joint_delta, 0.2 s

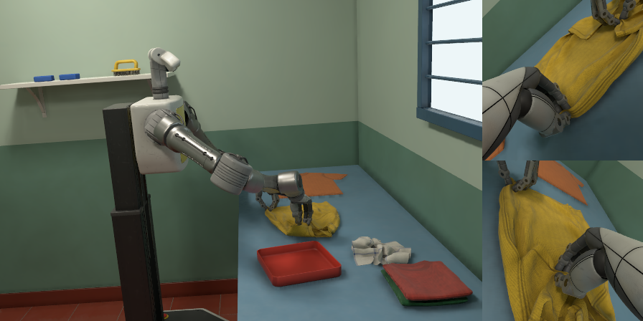R joints 49 60 -78 115 54 -33 13, 565 -156 822, 2 3 -100, 48 88 3, 3, tips 18 45 130, 24 62 133, 6 67 134, -11 66 131. L joints 25 36 -72 129 -5 -90 77, 454 77 815, 5 0 -100, -99 11 -5, 1, tips 18 -46 130, 24 -61 133, 6 -64 133, -11 -64 131. Torso joints 753. Base. Camera 362 -1894 1482, 0 98 -22, 100 -1 -7

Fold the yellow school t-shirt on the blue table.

R499503500502501501499497t499503499i500497499m500497500r500497500 L502499502496503502499499t499495499i500502499m500501500r500502500 B500500500
